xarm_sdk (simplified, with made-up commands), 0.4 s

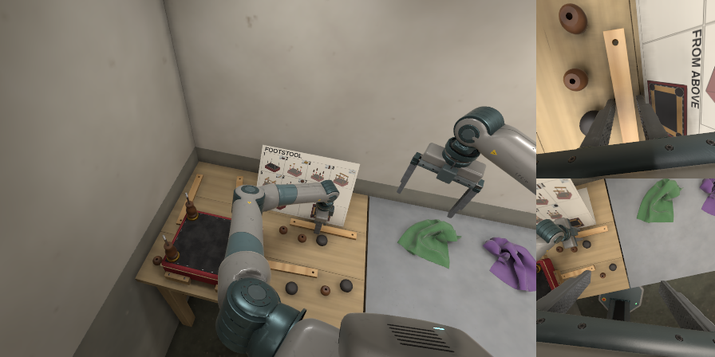R 603 31 516, 0 0 -100, 0 -100 0, 128. L 662 317 16, 0 0 -100, 93 36 0, 41. Base. Camera -55 121 1176, 54 35 -76, 57 -82 3
right.set_servo_cartesian([602.8, 31.3, 515.9, 179.9, 0.1, 0.0])
right.set_gripper_position(850)
left.set_servo_cartesian([662.3, 317.0, 15.5, 179.9, 0.1, 111.2])
left.set_gripper_position(271)
base.move(0.0, 0.0, 0.0)

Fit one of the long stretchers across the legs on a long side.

right.set_servo_cartesian([602.7, 31.3, 515.9, 179.9, 0.2, 0.0])
left.set_servo_cartesian([662.3, 317.1, 15.2, 180.0, 0.2, 111.2])
left.set_gripper_position(5)
base.move(0.1, -0.1, 0.0)
